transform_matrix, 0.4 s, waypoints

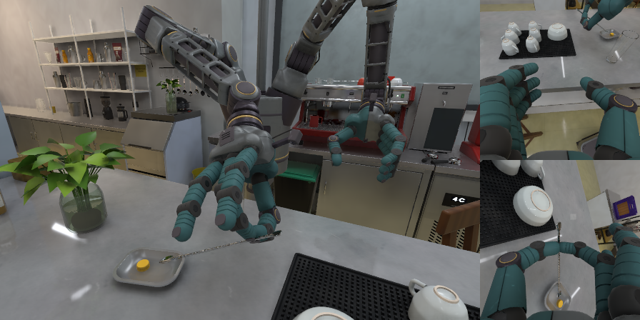R 984 100 1101, 79 19 -59, 60 -45 66, 0, tips 0 -14 208, 37 124 232, 0 8 211, -37 125 232. L 594 373 1123, 82 -28 -50, -32 -95 0, 99, tips 0 65 232, 37 -62 235, 0 -63 235, -37 -63 235. Camera 1318 141 1362, -93 -17 -33, -19 98 1
right matrix: 0.143 0.600 0.787 0.984 0.872 -0.453 0.187 0.100 0.469 0.659 -0.588 1.101; gripper: 0.000; thumb: 0.000 -0.014 0.208; index: 0.037 0.124 0.232; middle: 0.000 0.008 0.211; ring: -0.037 0.125 0.232
left matrix: 0.475 -0.324 0.818 0.594 -0.163 -0.946 -0.280 0.373 0.865 0.000 -0.502 1.123; gripper: 0.099; thumb: 0.000 0.065 0.232; index: 0.037 -0.062 0.235; middle: 0.000 -0.063 0.235; ring: -0.037 -0.063 0.235

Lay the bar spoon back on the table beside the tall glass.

right matrix: 0.180 0.726 0.664 0.877 0.955 -0.290 0.058 0.118 0.235 0.624 -0.746 1.168; thumb: 0.000 -0.003 0.203; index: 0.037 0.125 0.232; middle: 0.000 -0.017 0.190
left matrix: 0.474 -0.325 0.818 0.593 -0.163 -0.946 -0.281 0.373 0.865 0.000 -0.501 1.123; gripper: 0.100; thumb: 0.000 0.066 0.232; index: 0.037 -0.063 0.235
